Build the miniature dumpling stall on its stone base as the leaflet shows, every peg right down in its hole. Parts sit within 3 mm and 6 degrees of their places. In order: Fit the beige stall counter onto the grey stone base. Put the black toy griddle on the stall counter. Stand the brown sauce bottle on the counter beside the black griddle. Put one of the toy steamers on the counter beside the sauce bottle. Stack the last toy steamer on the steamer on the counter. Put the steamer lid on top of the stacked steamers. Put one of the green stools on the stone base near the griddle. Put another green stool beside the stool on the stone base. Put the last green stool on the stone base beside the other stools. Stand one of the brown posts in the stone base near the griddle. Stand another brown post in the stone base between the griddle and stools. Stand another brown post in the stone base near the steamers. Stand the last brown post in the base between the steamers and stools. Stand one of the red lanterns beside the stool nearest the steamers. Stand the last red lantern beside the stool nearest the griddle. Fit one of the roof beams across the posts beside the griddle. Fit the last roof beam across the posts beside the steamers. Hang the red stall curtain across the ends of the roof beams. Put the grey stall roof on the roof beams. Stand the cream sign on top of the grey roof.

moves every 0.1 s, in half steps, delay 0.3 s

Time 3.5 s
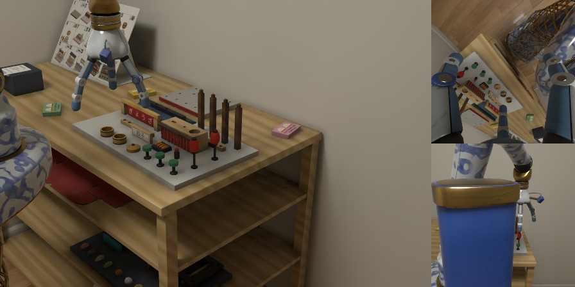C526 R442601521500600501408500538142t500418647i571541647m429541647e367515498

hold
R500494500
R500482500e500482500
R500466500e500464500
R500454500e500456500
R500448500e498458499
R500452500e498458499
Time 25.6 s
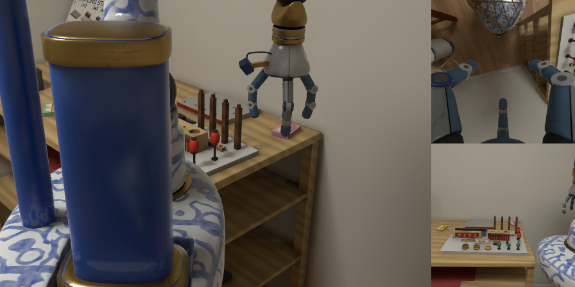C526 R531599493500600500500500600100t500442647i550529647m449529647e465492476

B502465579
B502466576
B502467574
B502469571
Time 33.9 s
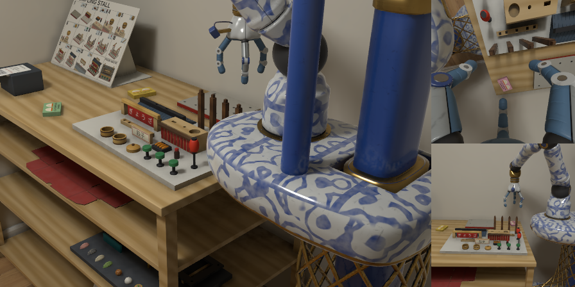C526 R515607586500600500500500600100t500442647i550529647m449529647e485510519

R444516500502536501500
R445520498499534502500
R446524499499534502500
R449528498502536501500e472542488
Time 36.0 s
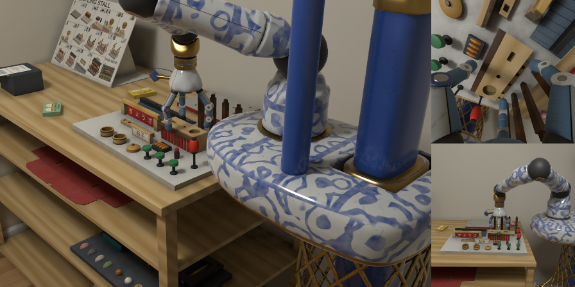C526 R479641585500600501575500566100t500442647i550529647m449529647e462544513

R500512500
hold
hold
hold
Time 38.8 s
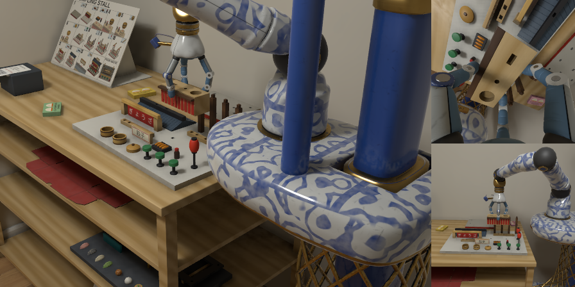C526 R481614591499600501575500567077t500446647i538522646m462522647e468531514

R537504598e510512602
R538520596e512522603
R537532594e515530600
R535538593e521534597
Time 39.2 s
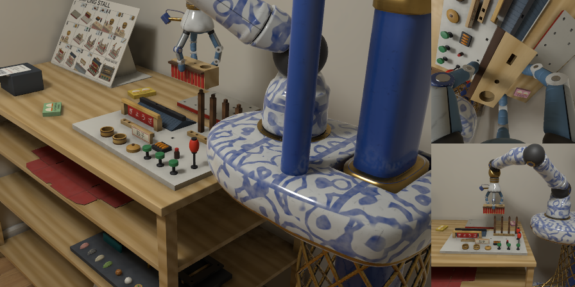C526 R488606610500600500575500567077t500446647i538522646m462522647e470530534

R536544591e526540593
R536546591e531544591
R534550590503498504500e536548587
R531554586
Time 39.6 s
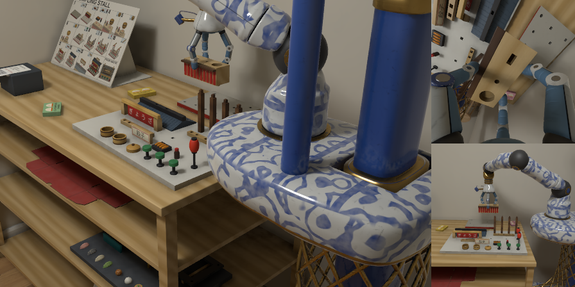C526 R496614630500600500575500567077t500446647i538521646m462522647e475538556

R532558582502500501500
R528562576
R520562558
R513558536
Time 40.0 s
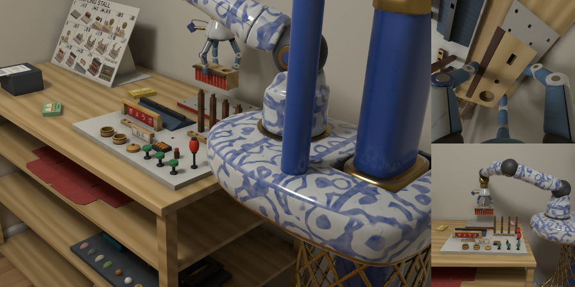C526 R504625650499600500574501567077t500446647i538522646m462522647e484550575

R506544519
R501530507
R500516500e496514500
hold
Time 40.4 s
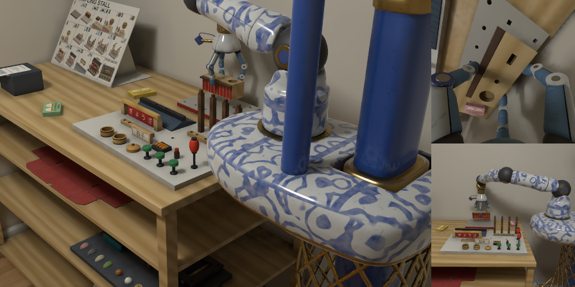C526 R508637660499600499574501567077t500446647i538522646m462522647e490557583

hold
hold
R500498500
R499498502
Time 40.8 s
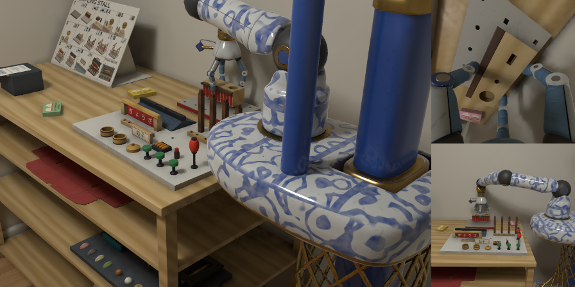C526 R508641661499600500574501567077t500446647i538522646m462522647e490560584

R501500503
R502504501499500502500
R502508501
R500510500
R500510500
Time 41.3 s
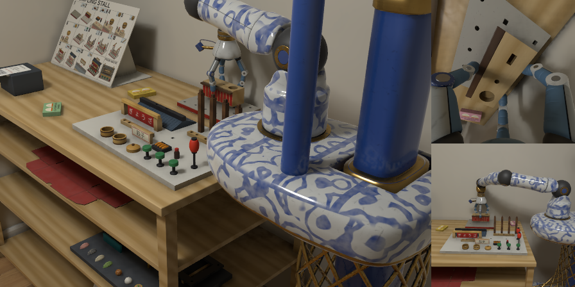C526 R508641662499600500574500567077t500446647i538522646m462522647e491561584

R500508500
R500508500
hold
hold
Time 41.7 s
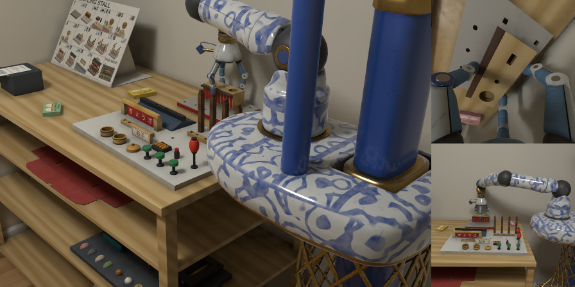C526 R508644662498600500574501567077t500446647i538522646m462522647e491562585

hold
Rt500508500i502502501m498502500
Rt500502500i501500500m499500500
Rt500499500
Rt500498500i501499500m499499500
R500498500t500498500i502500500m498500500
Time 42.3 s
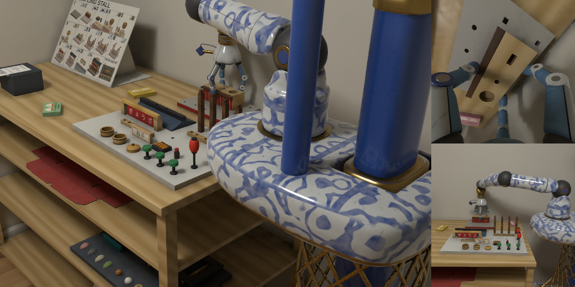C526 R508645662498600500574501567079t500447647i538523647m462523647e491562585

Rt500498500i503501500m498501500
R500496500t500494500i508504500m492504500
R500492500i511505500m489505500
R500486500t500498500i508504500m492504500
R500480500t500502500
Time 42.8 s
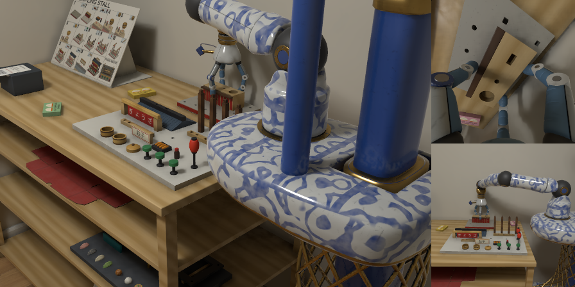C526 R508645662498600500574501567084t500443647i540524646m460524647e491562585

R500480500t500504500
R501484498
R500490500
R500496500
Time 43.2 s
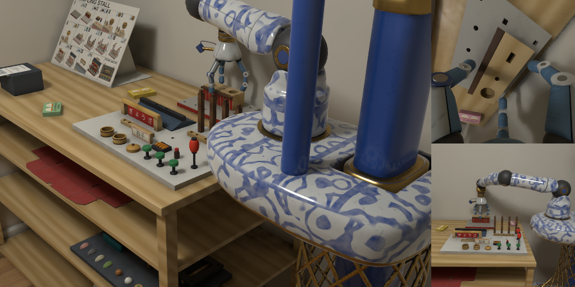C526 R508642662498600500574501567099t500440647i549528647m451528647e491561584

hold
hold
R497486496t500503500i497499500m502499500
R494470490t500508500i495498500m504498500
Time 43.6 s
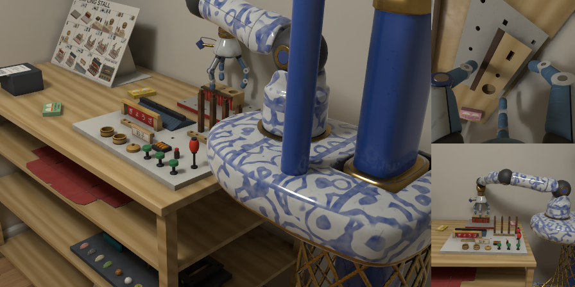C526 R508640662498600500574501567097t500443647i549528647m451528647e491559584

R484454469t500505500
R474448446i496497500m504498500e454458449
R464450427t500502500i496497500m504498500e443458432
R457458414t500504500m504498500
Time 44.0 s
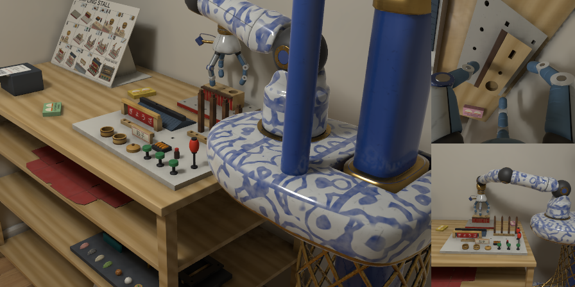C526 R507635660498600500574501567090t500448647i546527646m453527647e490557583

R455464409t500503500i496497500m504498500
R453470408499500497500t500510499i486492498m513492498e452462410
R453476405t500502500i497498500m503498500e458470408
R453476405t500499500i503502500m498501500e466470405
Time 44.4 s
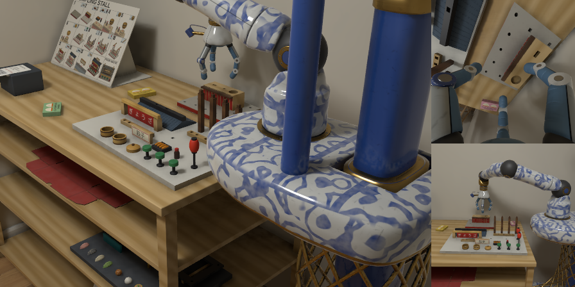C526 R499625644498600501574501567081t500451647i542524646m457525647e479547569

R453480405e472474406
R453484405e478478405
R451488404e481482402
R452496402e487486400
